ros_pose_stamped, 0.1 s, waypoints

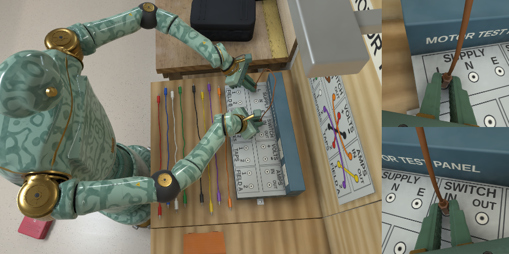R 710 48 74, 66 30 -69, 41 -91 0, 12. L 710 200 75, 66 -30 -69, -41 -91 0, 12. Base. Camera 513 -391 1109, -5 39 -92, 100 -6 -8
right_pose: {position: {x: 0.7099, y: 0.0476, z: 0.0737}, orientation: {x: -0.899, y: -0.193, z: -0.383, w: 0.084}}
right_gripper: {position: 0.0119}
left_pose: {position: {x: 0.7101, y: 0.1997, z: 0.0754}, orientation: {x: 0.899, y: -0.194, z: 0.383, w: 0.082}}
left_gripper: {position: 0.0119}
base: {forward: 0.0000, left: 0.0000, turn_left: 0.000}

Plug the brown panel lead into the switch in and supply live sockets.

right_pose: {position: {x: 0.7106, y: 0.0458, z: 0.0733}, orientation: {x: -0.906, y: -0.193, z: -0.368, w: 0.081}}
right_gripper: {position: 0.0003}
left_pose: {position: {x: 0.7101, y: 0.1997, z: 0.0749}, orientation: {x: 0.902, y: -0.196, z: 0.375, w: 0.081}}
left_gripper: {position: 0.0003}
base: {forward: -0.0001, left: 0.0000, turn_left: 0.000}
